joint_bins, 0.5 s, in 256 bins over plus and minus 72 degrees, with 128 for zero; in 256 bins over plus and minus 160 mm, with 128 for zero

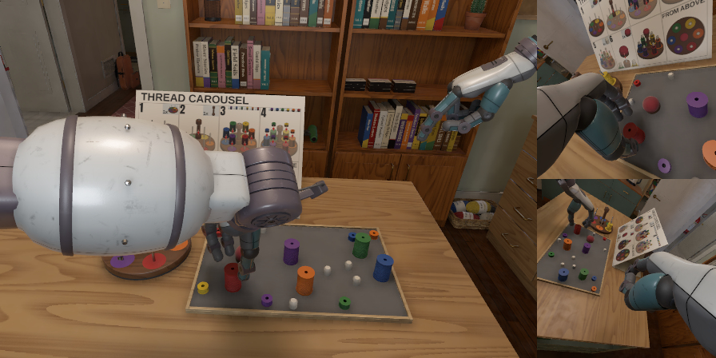R joints 130 53 -73 86 111 -78 -32, 802 -261 251, 0 0 -100, 39 92 0, 0, tips 44 96 117, 40 136 150, 8 50 80. L joints 147 52 -113 129 60 -89 110, 669 207 74, 1 0 -100, -85 -53 -1, 46, tips 21 -25 154, 34 -91 155, 9 -91 155. Torso joints 280. Camera 181 204 530, 86 -10 -50, -10 -99 3

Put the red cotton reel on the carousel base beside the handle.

128 128 128 128 128 128 128 0 128 128 128 128 128 128 128 128 128 126 127 126 128 125 130 130 77 128 122 128 128 133 128 128 133 128 128
